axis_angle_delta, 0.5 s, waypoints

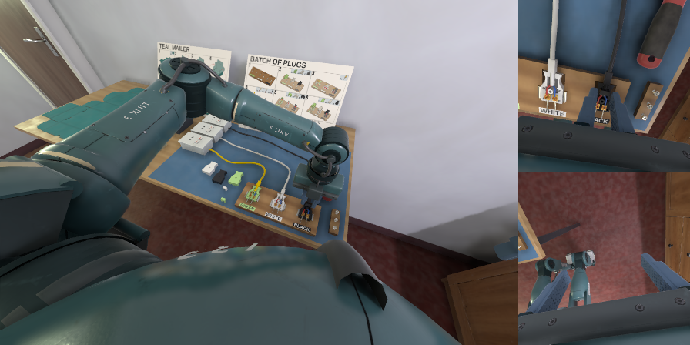R 329 -350 201, 0 0 -100, 0 -100 0, 110. L 406 0 48, 0 0 -100, 0 -100 0, 20. Base. Head 23 49. Camera 101 30 481, 61 26 -75, 39 -92 0

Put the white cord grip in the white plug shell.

right position: 0.0 0.0 0.0
left position: -0.9 20.2 0.6; rotation: 0.00 -0.01 -1.00 9.5; gripper: 2.3
head: -0.1 0.0
